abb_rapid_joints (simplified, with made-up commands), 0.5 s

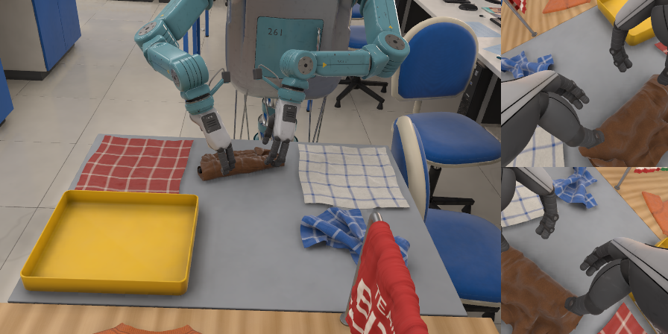R joints 72 29 -56 68 71 -77 9, 592 -175 73, -37 8 -93, 85 44 -30, 53, tips 15 13 124, 21 81 125, 4 81 125. L joints 78 5 -76 75 49 -78 83, 554 -63 74, -24 -31 -92, -94 -15 30, 53, tips 15 -13 125, 21 -80 125, 4 -81 125. Torso joints 270. Base. Camera 1530 -127 685, -83 2 -56, -1 100 5
T_ROB_R: MoveAbsJ [71.6,29.2,-55.9,68.4,70.9,-77.4,8.7], v10, fine, tool0;
T_ROB_R: g_MoveTo 52.7;
T_ROB_R: Set_thumb [15.1,13.1,124.2];
T_ROB_R: Set_index [21.0,80.9,124.9];
T_ROB_R: Set_middle [4.3,80.7,125.2];
T_ROB_L: MoveAbsJ [77.7,4.9,-75.7,74.8,49.5,-78.4,83.3], v10, fine, tool0;
T_ROB_L: g_MoveTo 52.8;
T_ROB_L: Set_thumb [14.7,-12.7,124.8];
T_ROB_L: Set_index [21.1,-80.3,125.0];
T_ROB_L: Set_middle [3.9,-80.7,125.2];
Set_torso [270.4];
Set_base [0.0,0.0,0.0];

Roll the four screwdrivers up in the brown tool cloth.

T_ROB_R: MoveAbsJ [66.1,37.4,-52.1,84.5,68.6,-69.6,12.9], v150, fine, tool0;
T_ROB_R: g_MoveTo 52.9;
T_ROB_R: Set_thumb [15.2,12.8,124.2];
T_ROB_R: Set_index [21.0,80.7,124.8];
T_ROB_R: Set_middle [4.3,81.2,125.2];
T_ROB_L: MoveAbsJ [79.3,6.0,-79.4,85.3,39.5,-83.0,91.4], v100, fine, tool0;
T_ROB_L: g_MoveTo 52.9;
T_ROB_L: Set_thumb [14.8,-12.8,124.8];
T_ROB_L: Set_index [21.2,-80.3,125.0];
T_ROB_L: Set_middle [4.2,-81.1,124.8];
Set_base [0.1,0.0,0.0];
